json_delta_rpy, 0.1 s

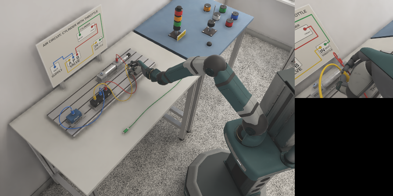R 531 -576 941, 92 -26 -29, -26 -97 2, 2, tips 17 35 106, 18 58 107, 6 45 63. Base. Camera 748 518 2095, -18 -59 -79, -96 29 0

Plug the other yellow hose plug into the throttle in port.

{"arm": {"position": {"x": -5.2, "y": -3.3, "z": 1.5}, "rotation": {"roll": 0.0, "pitch": 0.0, "yaw": -0.5}, "grip": 0.00}}
